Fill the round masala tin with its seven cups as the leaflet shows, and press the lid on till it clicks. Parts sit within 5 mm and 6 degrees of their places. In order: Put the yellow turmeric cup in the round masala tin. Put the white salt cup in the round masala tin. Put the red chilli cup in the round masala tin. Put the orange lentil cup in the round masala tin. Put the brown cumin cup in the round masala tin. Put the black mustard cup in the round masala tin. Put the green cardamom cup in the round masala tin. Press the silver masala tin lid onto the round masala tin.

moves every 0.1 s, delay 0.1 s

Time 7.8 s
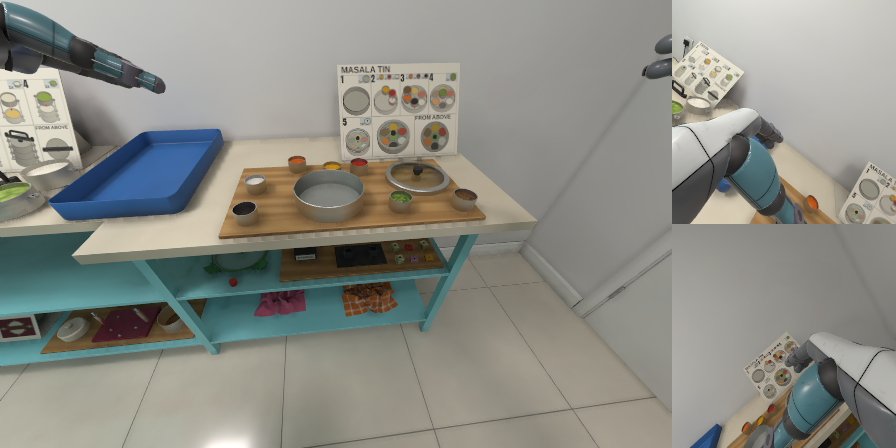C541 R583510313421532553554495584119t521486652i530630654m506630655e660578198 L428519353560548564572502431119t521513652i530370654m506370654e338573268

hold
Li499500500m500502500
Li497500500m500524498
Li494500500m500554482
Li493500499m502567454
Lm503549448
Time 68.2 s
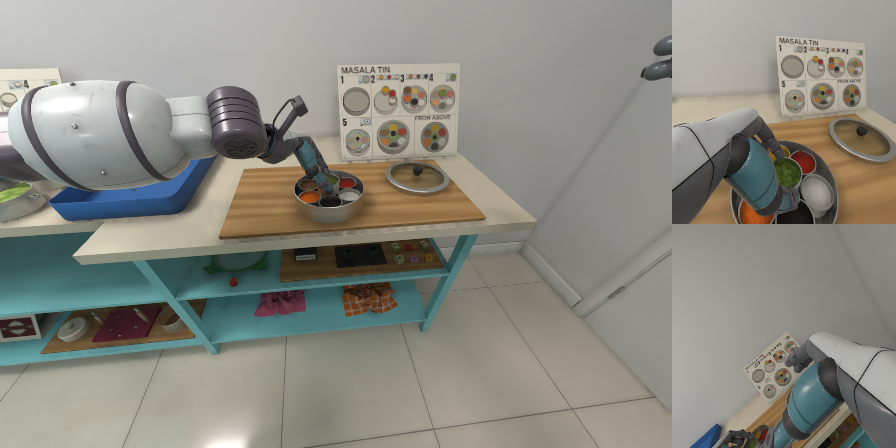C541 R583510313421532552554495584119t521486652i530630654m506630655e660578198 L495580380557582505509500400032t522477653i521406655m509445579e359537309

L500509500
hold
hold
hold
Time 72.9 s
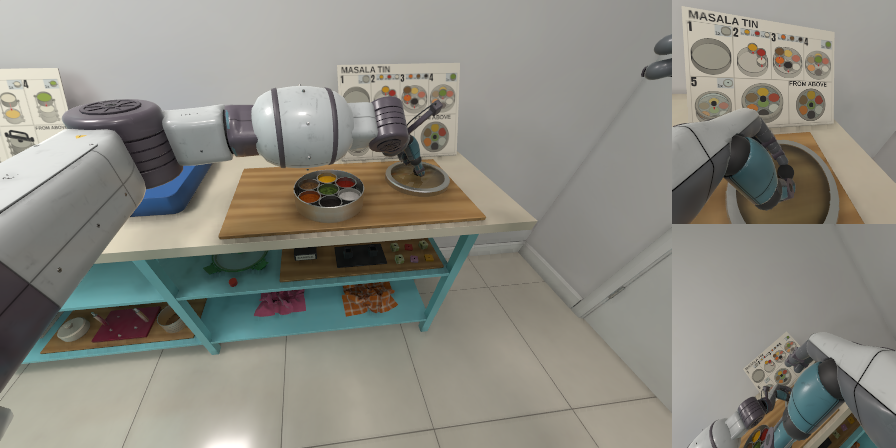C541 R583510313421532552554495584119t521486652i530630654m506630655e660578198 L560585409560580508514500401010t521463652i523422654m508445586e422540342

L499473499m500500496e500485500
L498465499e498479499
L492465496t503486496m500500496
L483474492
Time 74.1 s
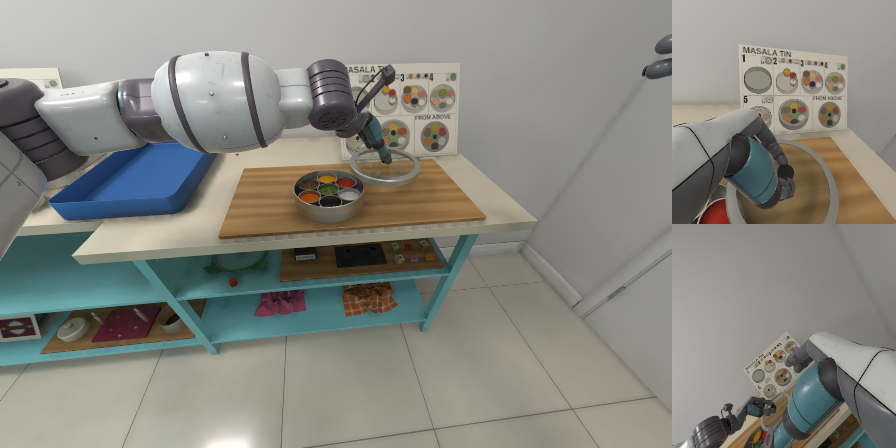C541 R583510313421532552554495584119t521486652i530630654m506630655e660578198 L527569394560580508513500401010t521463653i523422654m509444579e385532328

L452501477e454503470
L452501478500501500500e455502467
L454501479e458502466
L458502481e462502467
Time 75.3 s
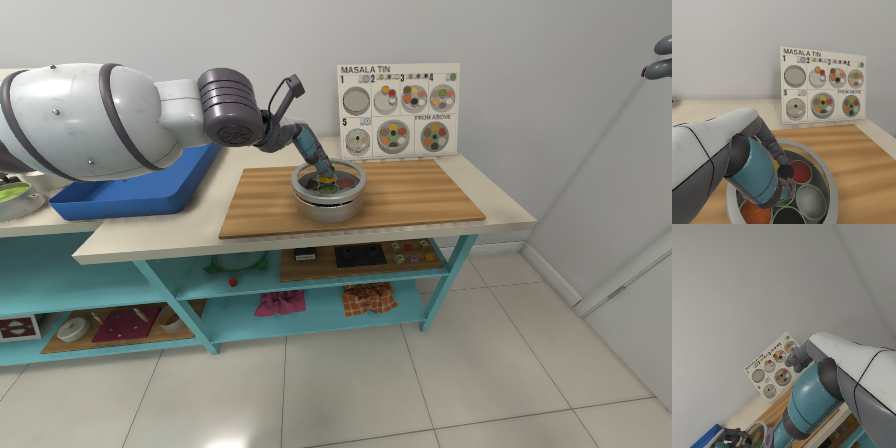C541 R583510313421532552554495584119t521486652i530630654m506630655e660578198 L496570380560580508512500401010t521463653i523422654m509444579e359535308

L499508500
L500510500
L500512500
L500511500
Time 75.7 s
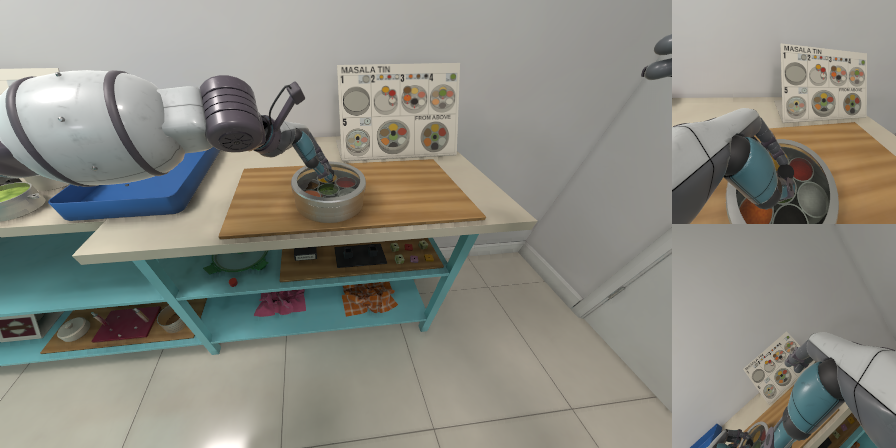C541 R583510313421532552554495584119t521486652i530630654m506630655e660578198 L496573380560580508512500401010t521463653i523422654m509444579e358536308

L500509500
L500505500
L500504500
hold
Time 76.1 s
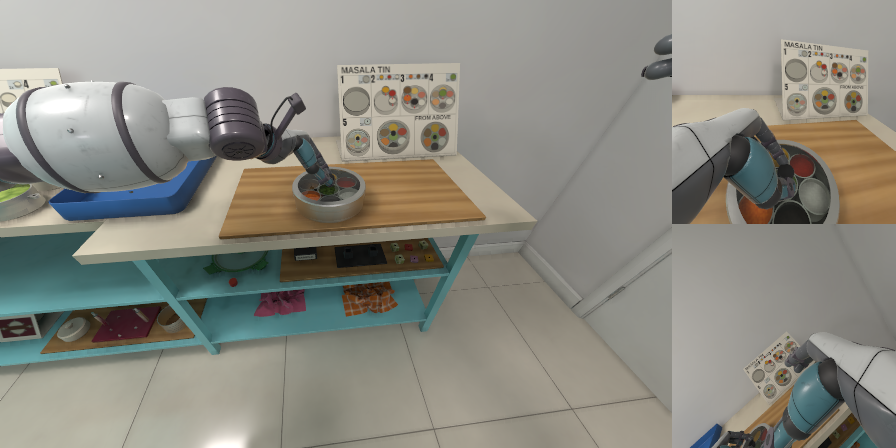C541 R583510313421532553554495584119t521486652i530630654m506630655e660578198 L495576380560580508512500401010t522463653i523422654m509444579e358537308

hold
L500506500t502481494i503519494
L500508500t502479494i503520494
L500510500t502479493
L501513500
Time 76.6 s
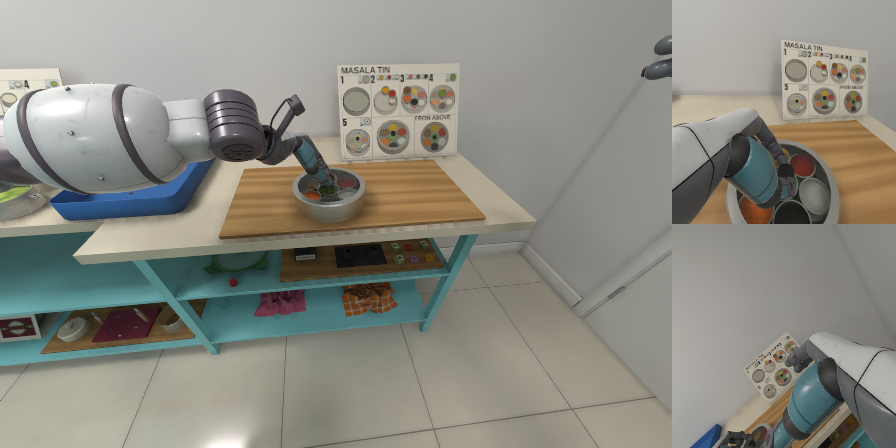C541 R583510313421532553554495584119t521486652i530630654m506630655e660578199 L495577380560579508512501401009t523462652i523422654m509444579e358538308

L501515500
L501516501t500481494i503522493
hold
hold
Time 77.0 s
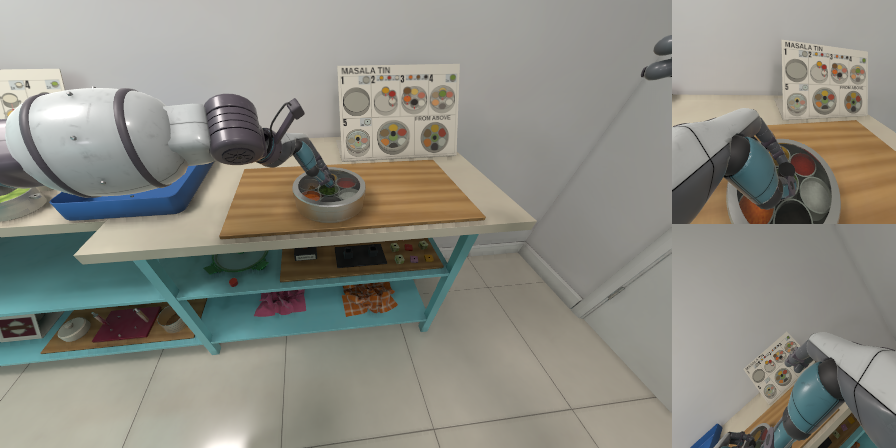C541 R583510313421532553554495584119t521486652i530630654m506630655e660578199 L495577380561579508512501401009t525462652i523422654m509444579e358538308

hold
L502511500t500490498i502511497
L502508500t500499500i500500501
L502504500t500501500i500499500e502495502
L502501500e502495502
L502501500t500500499i500499500
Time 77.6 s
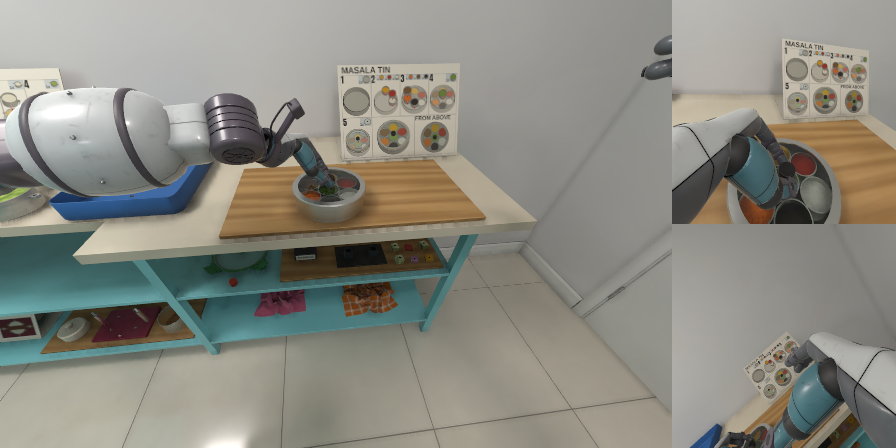C541 R583510313421532552554495584119t521486652i530630654m506630655e660578198 L495577380560579508512501401013t525465653i523420655m509444579e358537308

Lt500500499i500499500
Lt500503500i499496500
L501500500t500504500i499496499
L500495500i499495499
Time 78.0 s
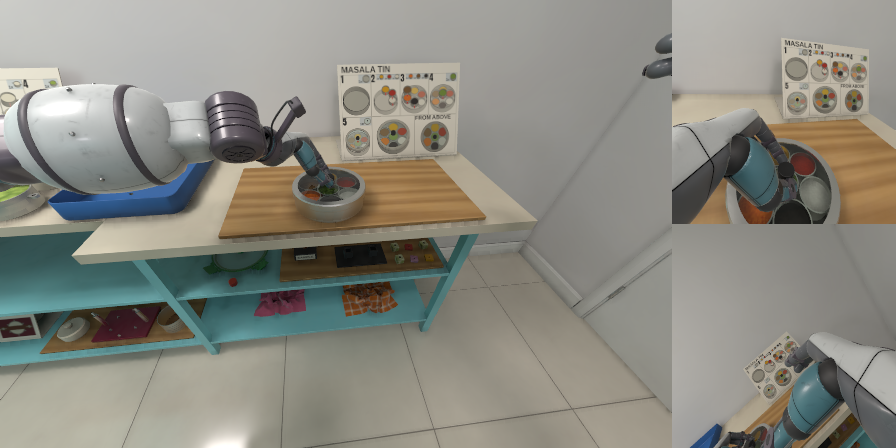C541 R583510313421532552554495584119t521486652i530630654m506630655e660578198 L495577380560580508512500401015t524466652i523418654m509444579e358537308

L499487500t500501500i499496500
L495473498t499500501m500501506
L489462495t498504501i499496501m500502509
L478458490t497508501i499494501m500502509e485487482
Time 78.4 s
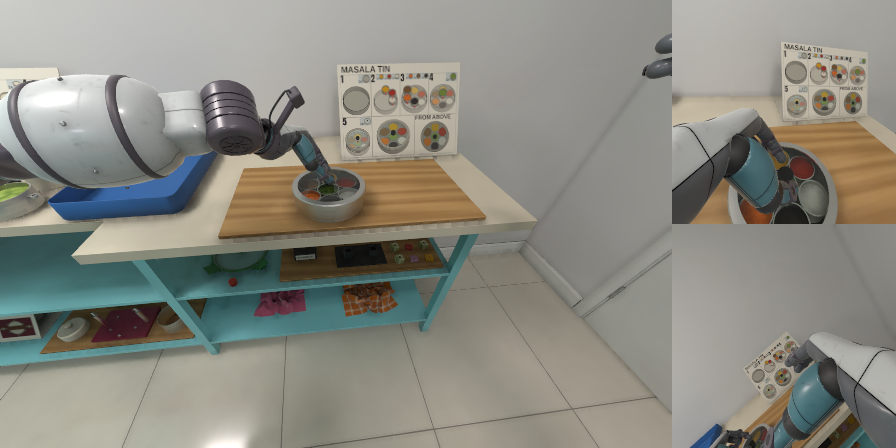C541 R583510313421532552554495584119t521486652i530630654m506630655e660578198 L494570379560580508512500401019t524469653i522413654m509445582e357534306

L469462486t498511500i499491500m500500508e478488473
L462472483t499512500i500489500
L461482483t500512500i500489500m500500503
L469493487t500508500m500500502
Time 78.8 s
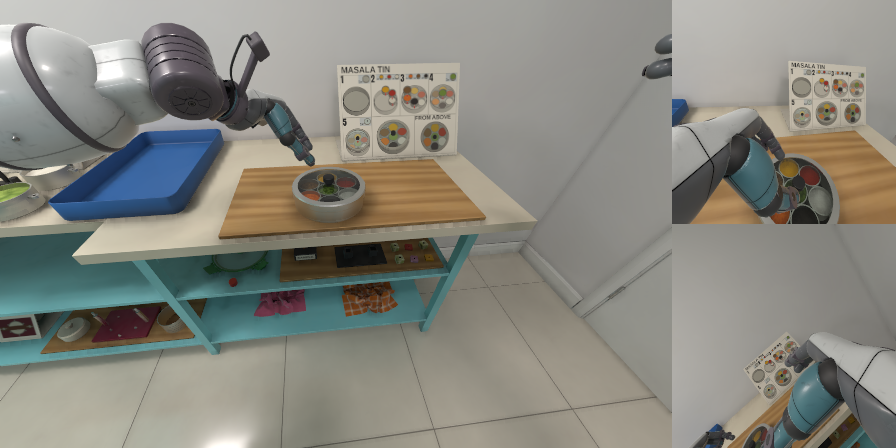C541 R583510313421532552554495584119t521486652i530630654m506630655e660578198 L479556372560580508513500401039t522482653i522401655m509446591e347532294

L480497492
L491500496m500499501
hold
hold
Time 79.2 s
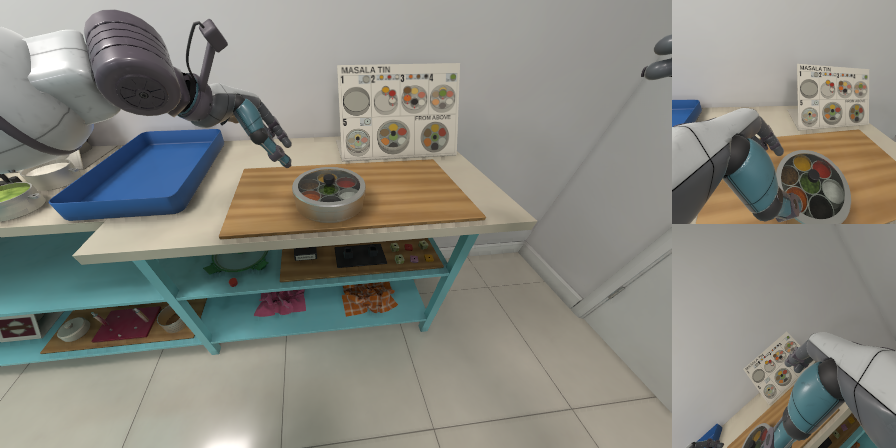C541 R583510313421532552554495584119t521486652i530630654m506630655e660578198 L474555370560580508512500401045t522487653i522397655m509446593e343533288

hold
hold
hold
hold
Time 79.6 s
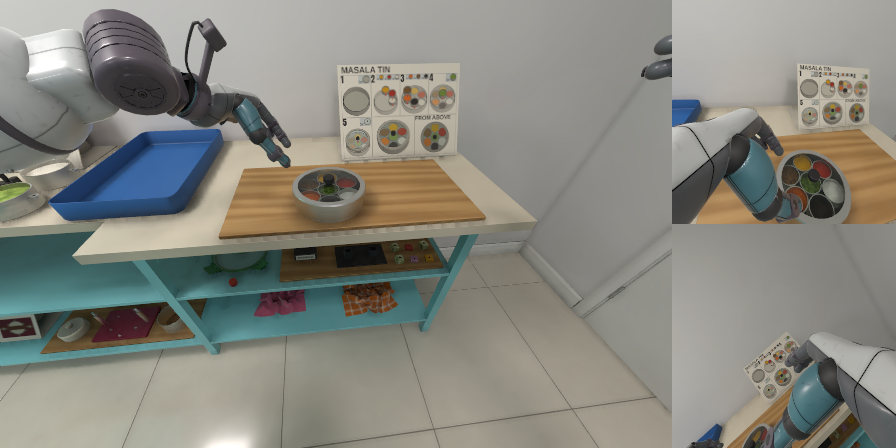C541 R583510313421532552554495584119t521486652i530630654m506630655e660578198 L474555370560580508512500401045t522487653i522397655m509445593e343533288

hold
hold
hold
hold
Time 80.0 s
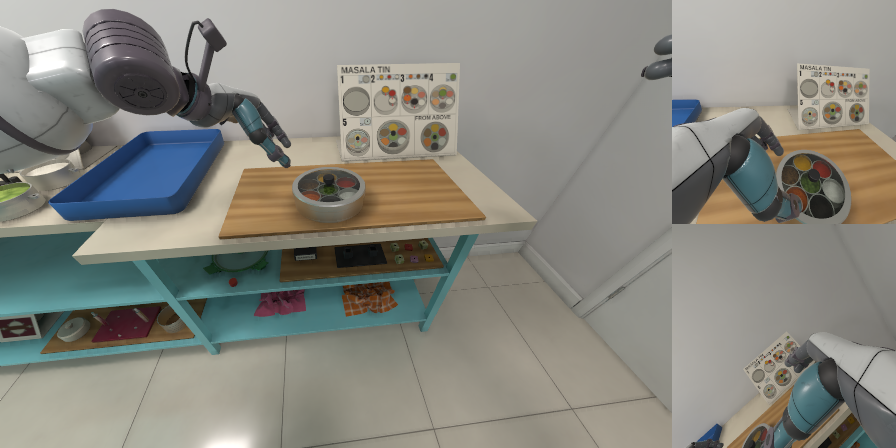C541 R583510313421532552554495584119t521486652i530630654m506630655e660578198 L474555370560580508512500401045t522487653i522397655m509445593e343533288

done
